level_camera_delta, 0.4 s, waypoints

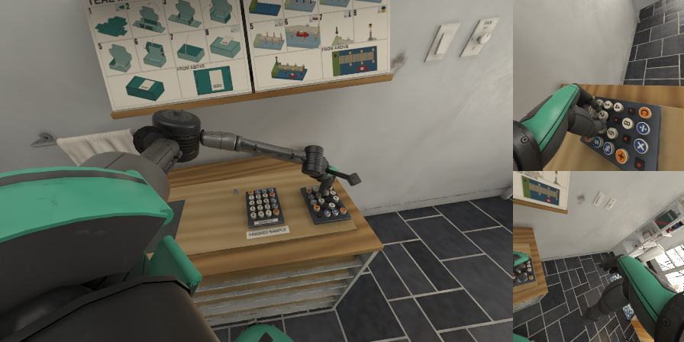R 337 3 170, 0 100 0, 68 0 74, 96, tips 15 -12 123, 21 106 124, 4 106 125, -13 107 122, -28 104 102. L 199 479 426, 1 100 0, -67 0 -75, 4, tips 14 -34 124, 15 -62 126, 7 -45 63, -10 -43 56, -22 -42 51. Base. Head 43 34. Camera 1284, -6 65 76, 100 10 0

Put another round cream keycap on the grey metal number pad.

R501500502500500500500 L498503499500500500496t502490497i502513496m500500500r500500500l501500500 B500500500
